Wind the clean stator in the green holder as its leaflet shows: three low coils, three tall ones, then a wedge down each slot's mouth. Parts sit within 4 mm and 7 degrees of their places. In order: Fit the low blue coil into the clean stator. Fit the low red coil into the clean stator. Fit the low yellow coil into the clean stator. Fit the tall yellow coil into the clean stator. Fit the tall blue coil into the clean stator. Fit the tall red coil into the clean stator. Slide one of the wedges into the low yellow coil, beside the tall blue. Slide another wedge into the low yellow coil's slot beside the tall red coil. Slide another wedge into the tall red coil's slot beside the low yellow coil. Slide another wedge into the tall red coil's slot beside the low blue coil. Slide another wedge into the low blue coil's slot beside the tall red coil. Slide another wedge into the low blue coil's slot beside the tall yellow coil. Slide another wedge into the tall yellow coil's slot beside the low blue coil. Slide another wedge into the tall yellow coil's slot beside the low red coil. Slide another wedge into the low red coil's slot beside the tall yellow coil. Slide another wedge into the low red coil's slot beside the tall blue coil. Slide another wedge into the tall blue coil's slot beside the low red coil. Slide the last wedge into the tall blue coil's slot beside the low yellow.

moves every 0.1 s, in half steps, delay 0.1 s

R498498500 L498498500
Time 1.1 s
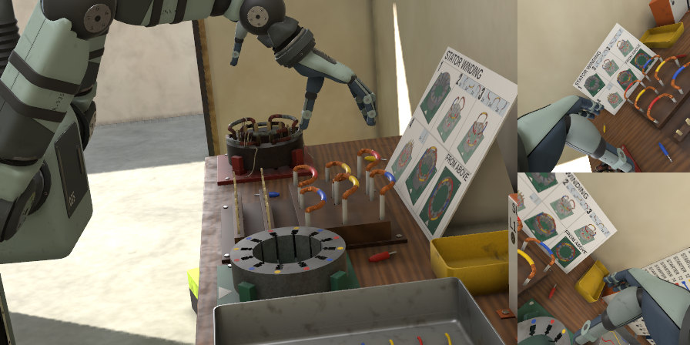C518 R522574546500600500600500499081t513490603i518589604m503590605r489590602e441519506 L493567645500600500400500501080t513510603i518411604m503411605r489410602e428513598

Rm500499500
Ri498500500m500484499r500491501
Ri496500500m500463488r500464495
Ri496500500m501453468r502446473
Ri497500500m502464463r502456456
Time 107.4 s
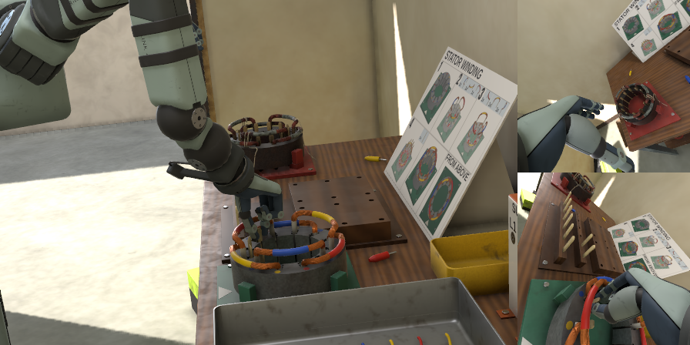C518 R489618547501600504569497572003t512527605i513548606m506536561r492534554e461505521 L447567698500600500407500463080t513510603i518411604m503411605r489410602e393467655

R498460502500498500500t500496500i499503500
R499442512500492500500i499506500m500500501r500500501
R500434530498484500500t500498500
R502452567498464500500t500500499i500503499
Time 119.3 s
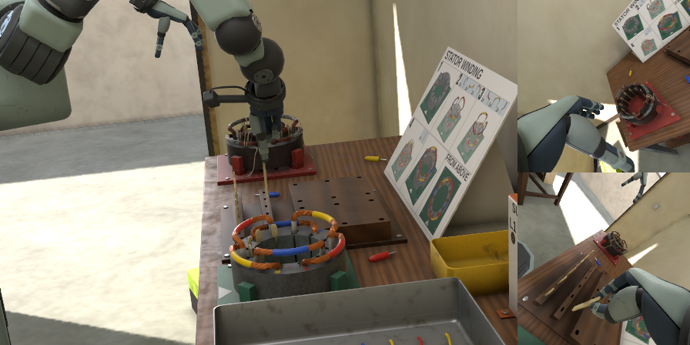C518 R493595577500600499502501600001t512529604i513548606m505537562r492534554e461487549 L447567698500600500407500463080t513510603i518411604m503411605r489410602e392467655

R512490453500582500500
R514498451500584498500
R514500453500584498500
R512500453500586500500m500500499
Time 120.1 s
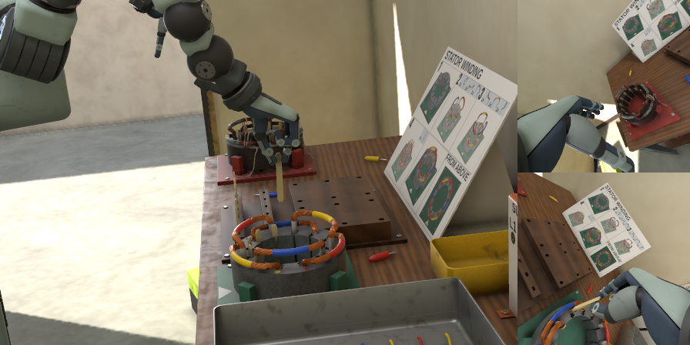C518 R500590555500600501597499522001t512529604i513548606m505537561r492534554e452478551 L447567698500600500407500463080t513510603i518411604m503411605r489410602e393467655

R509526475500560498500
R505538489500538500500
R502538500500516500500
R500528504
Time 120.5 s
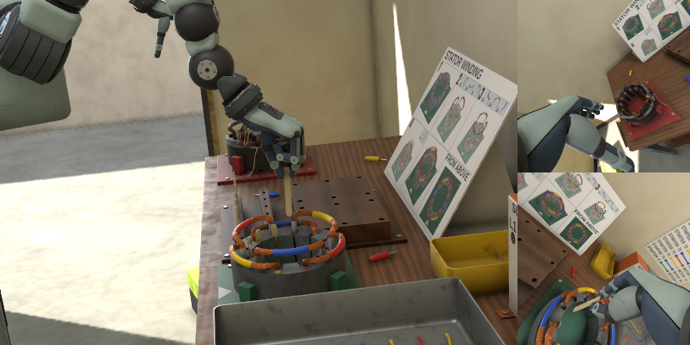C518 R502594550502600501598499480001t512529604i513548606m505537561r492534554e457482565 L447567698500600500407500463080t513510603i518411604m503411605r489410602e393467655

R496516503
R496506501
hold
hold
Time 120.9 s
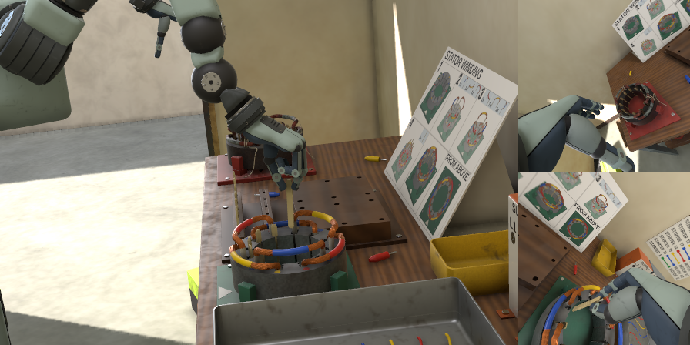C518 R502600550502600501597499476001t512529604i513548606m505537561r492534554e461486567 L447567698500600500407500463080t513510603i518411604m503411605r489410602e392467655

hold
R501502504500496500500
R503506506500492500500
R501506506500492500500
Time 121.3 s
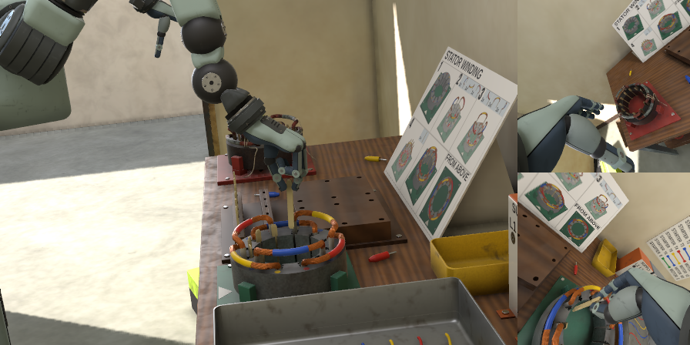C518 R503600551501600501597499478001t512529604i513548606m505537561r492534554e461486567 L447567698500600500407500463080t513510603i518411604m503411605r489410602e392467655

R500504504
R498504502500498500500
R498506500
R498508500
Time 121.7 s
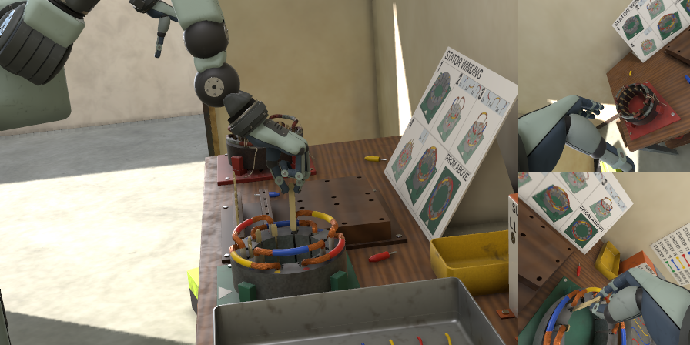C518 R503602551501600501598499481001t512529604i513548606m505537561r492534554e462487566 L447567698500600500407500463080t513510603i518411604m503411605r489410602e392467655

R500508498
R500508498
R498508500
R496504501
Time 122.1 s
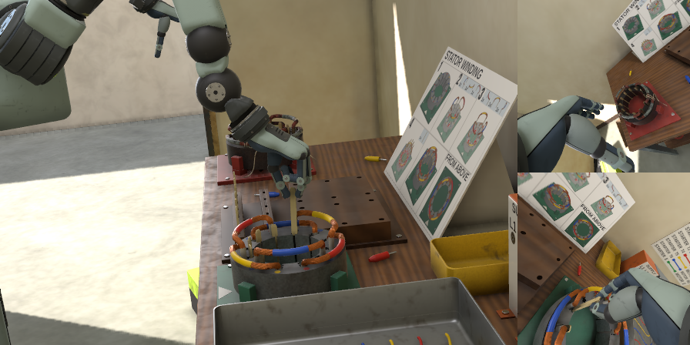C518 R504604551501600501598499481001t512529604i513548606m505537561r492534554e464489566 L447567698500600500407500463080t513510603i518411604m503411605r489410602e392467655

hold
hold
R498498500
R498500500
R496506500502500498500
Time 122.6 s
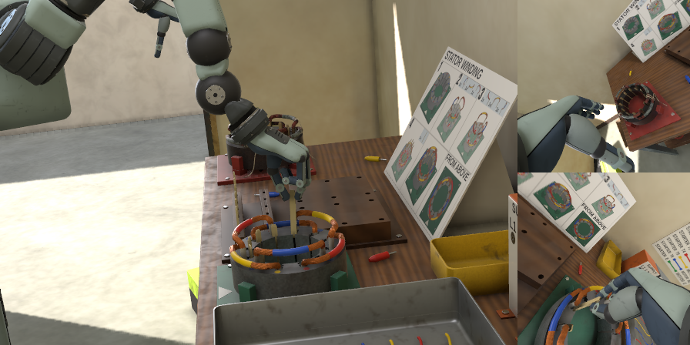C518 R503605551501600501598499482001t512529604i513548606m505537561r492534554e464490566 L447567698500600500407500463080t513510603i518411604m503411605r489410602e392467655

R496514500502500496500
R494526499501500494500
R494536499501500494500
R496540500
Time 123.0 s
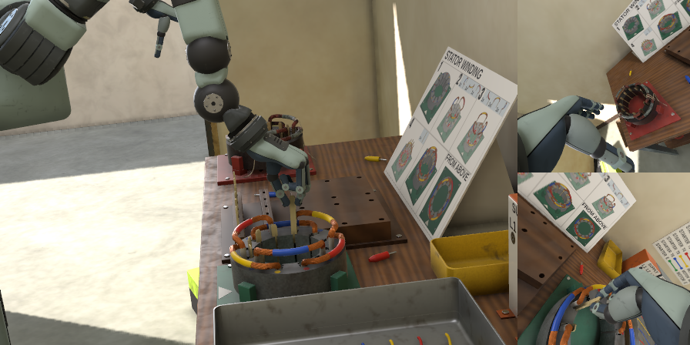C518 R503607551503600501598497481001t512529604i513548606m505537561r492534554e467493565 L447567698500600500407500463080t513510603i518411604m503411605r489410602e392467655

R496540501
R496530501
R498518500
R496508500
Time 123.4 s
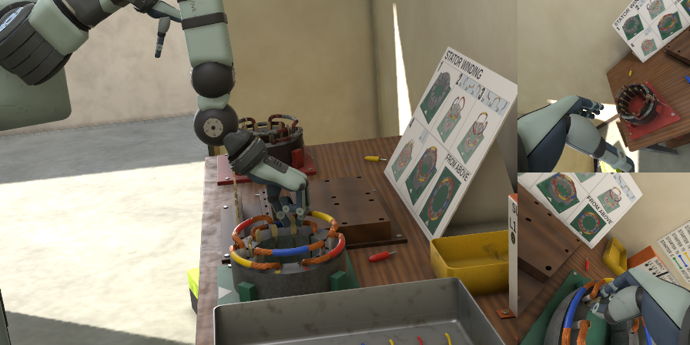C518 R503616551505600502598495481001t512529604i513548606m505537561r492534554e472501564 L447567698500600500407500463080t513510603i518411604m503411605r489410602e392467655

hold
hold
hold
Rt500501500i500499500
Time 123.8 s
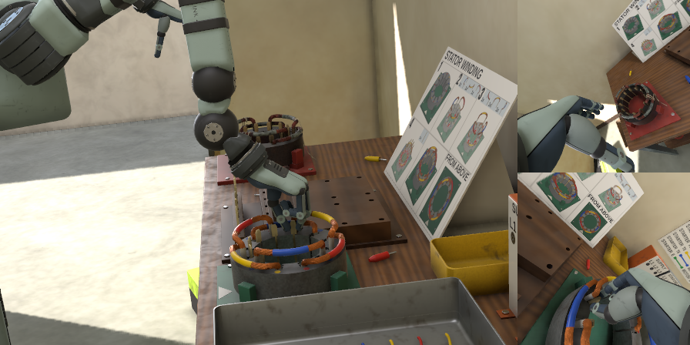C518 R503618551505600502598495481001t512529604i513548606m505537561r492534554e473502564 L447567698500600500407500463080t513510603i518411604m503411605r489410602e392467655

R500496500t501500500i500499500
Rt500499500i500501500
R498492502t500499500
R498476502t500499500i500502500
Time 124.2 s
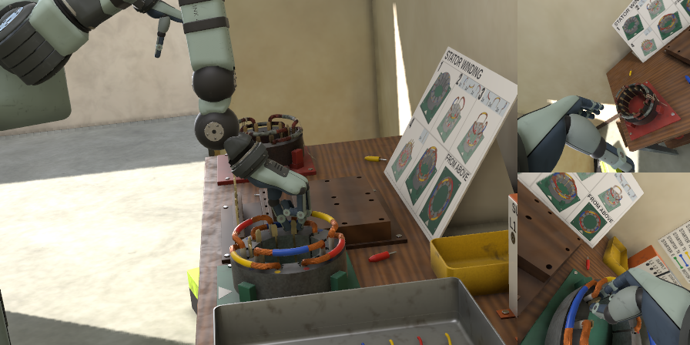C518 R503617551505600502598495481002t512528604i513548606m505537561r492534554e473502564 L447567698500600500407500463080t513510603i518411604m503411605r489410602e392467655

R496458501500498498500t500498500i500502500
R491440505500488500500t500496500i499504500
R484434512500474500500t500497500i499505500m500500501r500500501e459440477
R475452523500452502500t500499500e467458456
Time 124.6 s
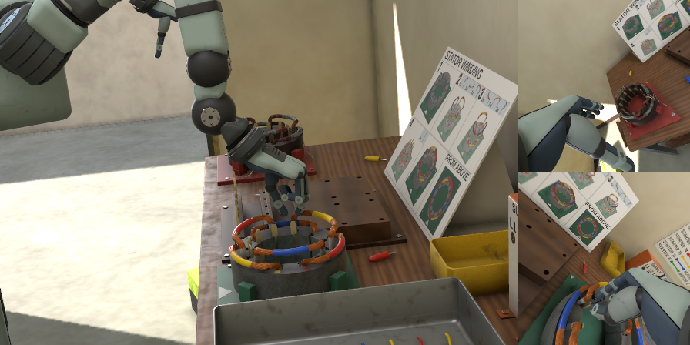C518 R503609552505600502599495485005t512526604i513550606m505537561r492534554e468494563 L447567698500600500407500463080t513510603i518411604m503411605r489410602e392467655

R467474534498430502500m500500501e481482429
R465488542498418502500
R460496545498412502500
R458500545498410502500
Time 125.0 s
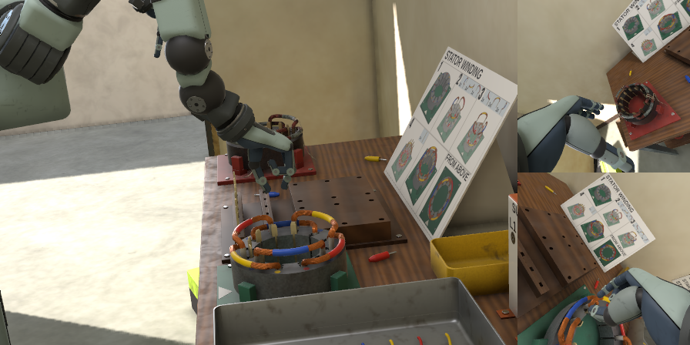C518 R497602558503600502597496524008t512525604i513554606m505537562r492534555e462488550 L447567698500600500407500463080t513510603i518411604m503411605r489410602e393467655

R458498547500408500500
R456498547500410502500
R456500547498410502500
R458512545498414502500
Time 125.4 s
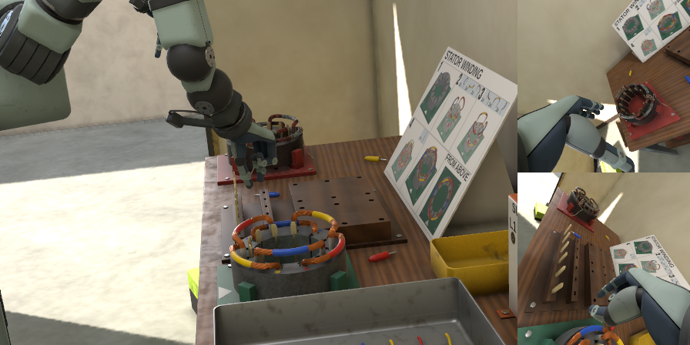C518 R487602569501600502554498584008t512525604i513554606m505537562r492534555e463490545 L447567698500600500407500463080t513510603i518411604m503411605r489410602e393467655

R461530541498420502500
R472548529498442502500
R484560514500470500500
R491556505500488500500
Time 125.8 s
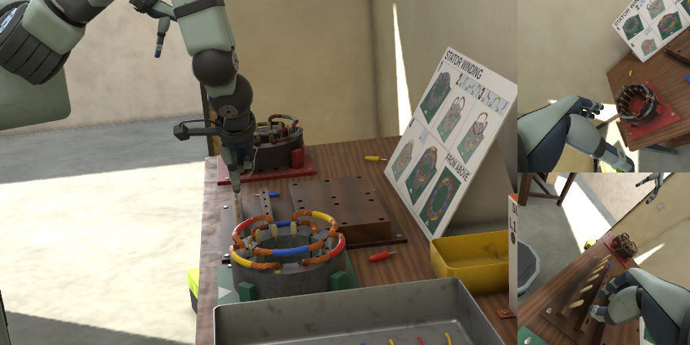C518 R480608577499600499499501600008t512525604i513554606m505537562r492534555e469496553 L447567698500600500407500463080t513510603i518411604m503411605r489410602e393467655

R496540500
R498524500
R498512502
hold
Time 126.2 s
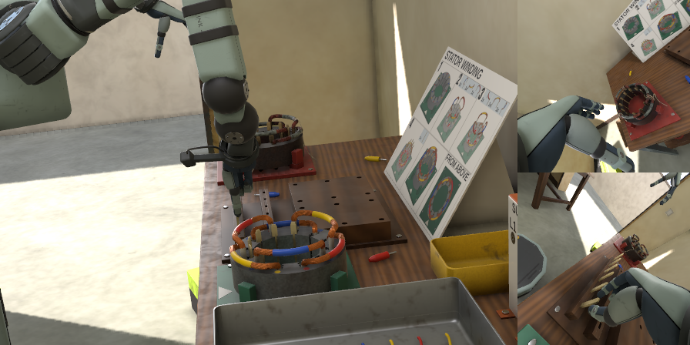C518 R479618578499600499494501600008t512525604i513554606m505537562r492534555e474505553 L447567698500600500407500463080t513510603i518411604m503411605r489410602e393467655

hold
R498498500
hold
Rt500501500i500497500
Rt501504500i501494500
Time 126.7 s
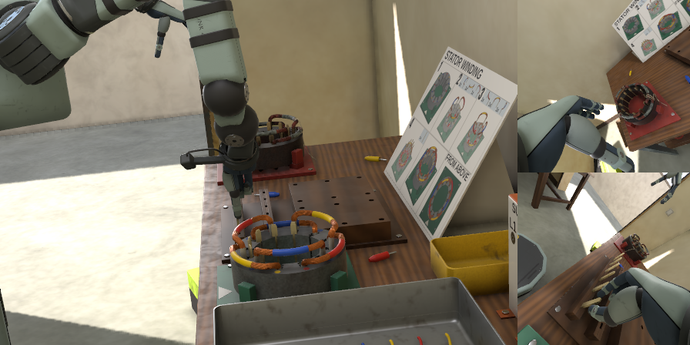C518 R479619578499600499494501600008t512525604i513554606m505537562r492534555e474505553 L447567698500600500407500463080t513510603i518411604m503411605r489410602e393467655

Rt500505500i501493500
Ri501493500
Rt500504500i501493499
Rt500501500i500497499
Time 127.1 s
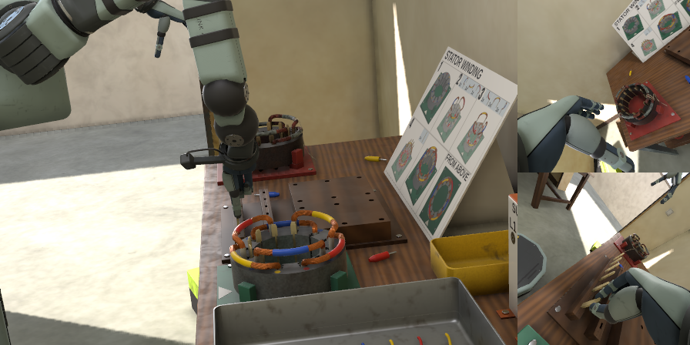C518 R479619578499600499494501600002t512528605i513548606m505537562r492534555e474505553 L447567698500600500407500463080t513510603i518411604m503411605r489410602e393467655

Rr500500499
R498486500m500500499
R498470500
R496458501
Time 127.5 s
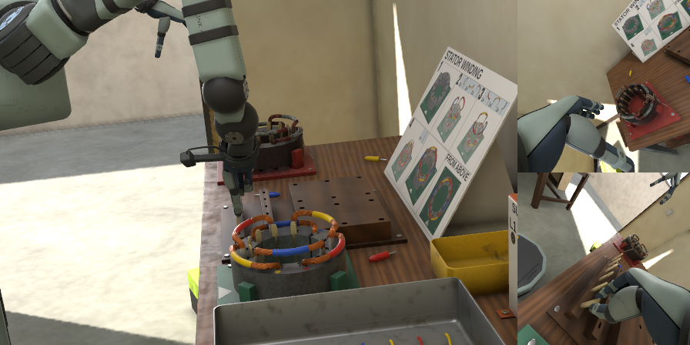C518 R479618578499600499494501600002t512528605i513547606m505537562r492534555e474504553 L447567698500600500407500463080t513510603i518411604m503411605r489410602e393467655

R496452501
R498436502
R500420498
R510416487500492500500
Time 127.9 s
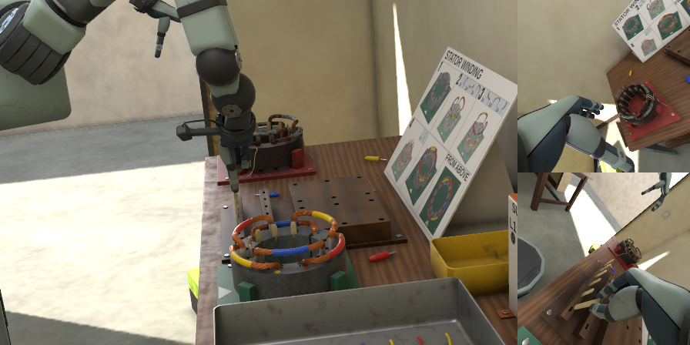C518 R479607578500600499494501600002t512528605i513547606m505537561r492534554e468495554 L447567698500600500407500463080t513510603i518411604m503411605r489410602e393467655

R524424469502478500500
R550448442502460500500
R575474417504444500500
R589492404504436500500
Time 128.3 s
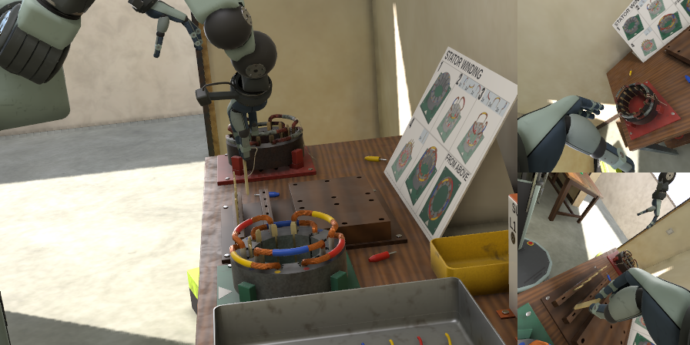C518 R487590569500600500472500596002t512528605i513547606m505537561r492534554e461486551 L447567698500600500407500463080t513510603i518411604m503411605r489410602e393467655

R587500400504434500500
R573514416502442500500
R556528438502456498500
R532534472500476498500
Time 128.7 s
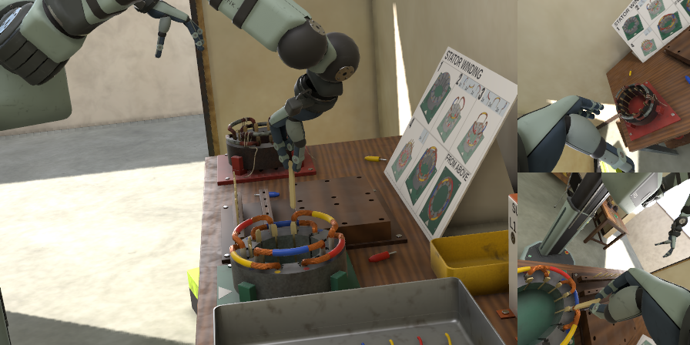C518 R505593549498600503433497574002t512528605i513547606m505537561r492534554e470504537 L448567698500600500407500463080t513510603i518411604m503411605r489410602e393467655

R513536494
R503526506
R499514506500500498500
hold
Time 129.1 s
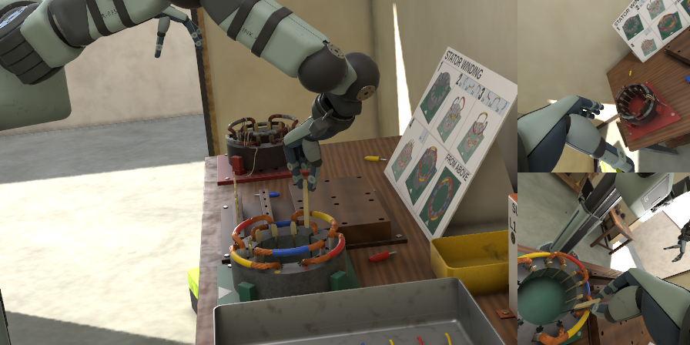C518 R509599547499600503428497569002t512528605i513547606m505537561r492534554e474515535 L447567698500600500407500463080t513510603i518411604m503411605r489410602e392467655

hold
hold
R498498502
hold
hold
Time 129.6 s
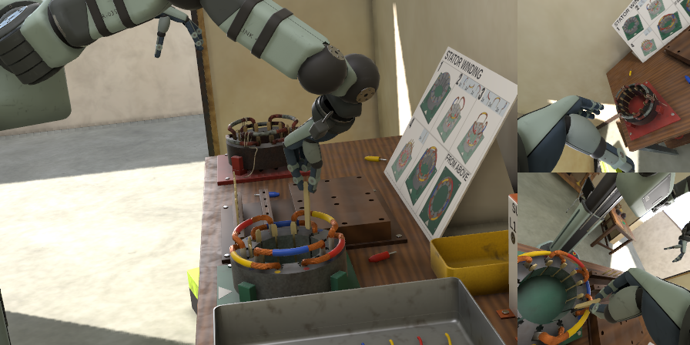C518 R509600547499600503428497569002t512528605i513547606m505537561r492534554e474516535 L447567698500600500407500463080t513510603i518411604m503411605r489410602e393467655

R500504502500502500500
R502510502500504500500
R500510500500504500500
R500504500
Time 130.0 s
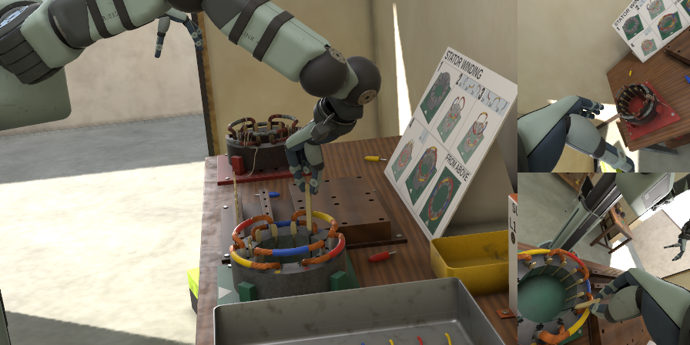C518 R509601547499600503429497570002t512528605i513547606m505537561r492534554e474517535 L447567698500600500407500463080t513510603i518411604m503411605r489410602e393467655

R498504502
R496506503
R496506503
R496506503
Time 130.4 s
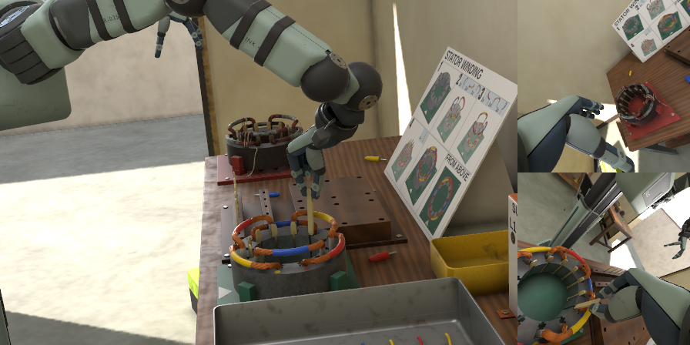C518 R510603547499600503429497571002t512528605i513547606m505537561r492534554e474518534 L447567698500600500407500463080t513510603i518411604m503411605r489410602e393467655

R498508504
R496508501
R496504500
hold
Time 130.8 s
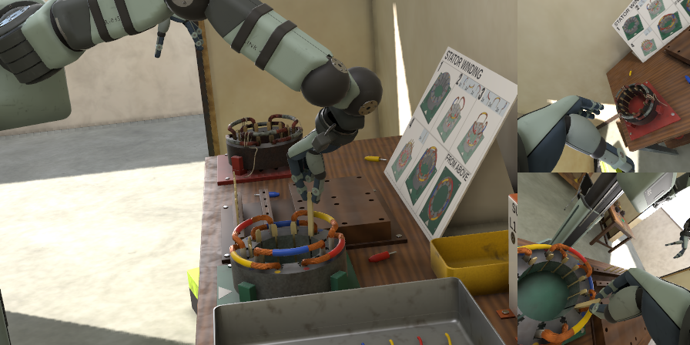C518 R510605548499600503429497571002t512528605i513547606m505537561r492534554e475520535 L447567698500600500407500463080t513510603i518411604m503411605r489410602e393467655

hold
R496504503496500498500
R495512507492500497500
R493522509491500495500e508492529
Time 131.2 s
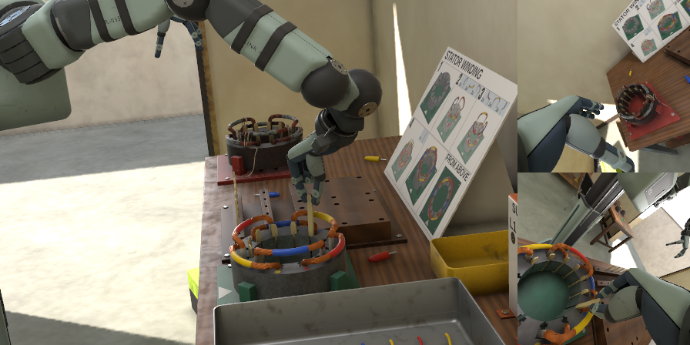C518 R510606547500600502429498571002t512528605i513547606m505537561r492534554e475520536 L447567698500600500407500463080t513510603i518411604m503411605r489410602e393467655

R491532509489500495500
R493538505
R496542501498500498500
R498534500
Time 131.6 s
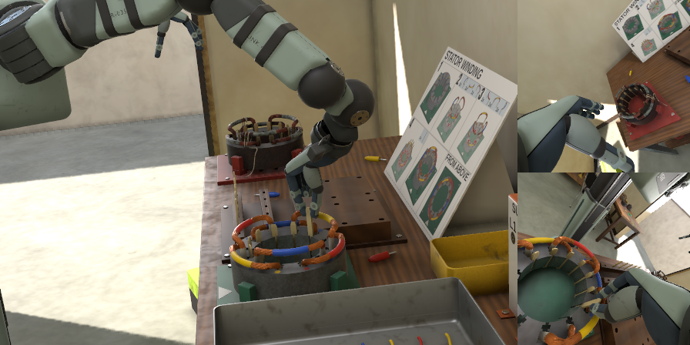C518 R509611549502600496429505571002t512528605i513547606m505537561r492534554e477520542 L447567698500600500407500463080t513510603i518411604m503411605r489410602e393467655

R496522500
R496508501
R496502501
hold
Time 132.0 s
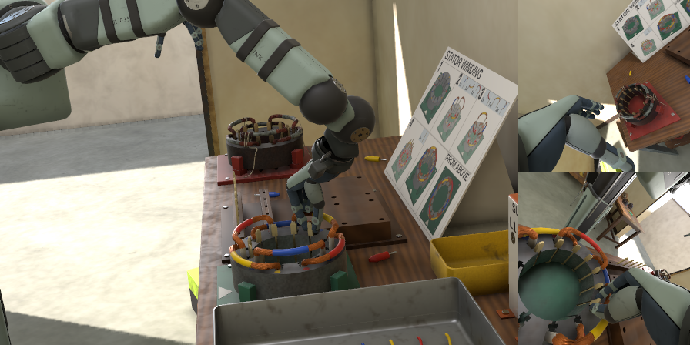C518 R509617549503600496429505571002t512527605i513547606m505537561r492534554e478523542 L447567698500600500407500463080t513510603i518411604m503411605r489410602e393467655

Rt501502499
Ri500499499
Rt500501500i500499500
R498500500t500499500i500501500
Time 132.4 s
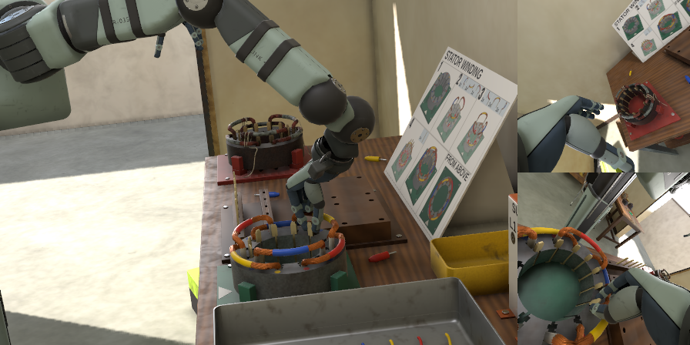C518 R509617549503600496429505571002t513527605i513547606m505537561r492534554e478524542 L447567698500600500407500463080t513510603i518411604m503411605r489410602e393467655

hold
R496494501t500499500i500501500
R496476501t500498500i500502500
R496454503498502500500t500497500i500504500
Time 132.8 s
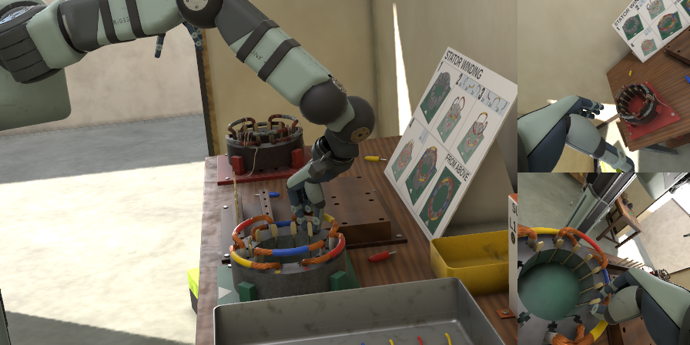C518 R509617549503600496429505571004t512526605i513548606m505537561r492534554e478523542 L447567698500600500407500463080t513510603i518411604m503411605r489410602e393467655

R486436516500508500500t500496500i499507500
R469430534500518500500t500498500i499505500m500500501r500500501
R445450566502534500500t500501500
R424474593504548502500
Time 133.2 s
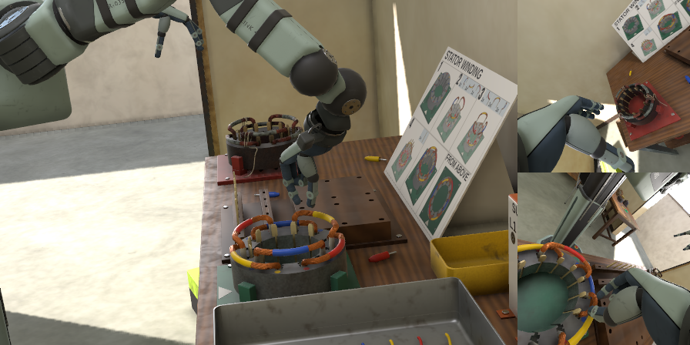C518 R506605552503600496435505576010t512523605i513553606m505537561r492534554e475511545 L447567698500600500407500463080t513510603i518411604m503411605r489410602e392467655

R414488604504556502500e467430538
R412498606504558502500e468442532
R415514600504554502500
R429530584502544500500
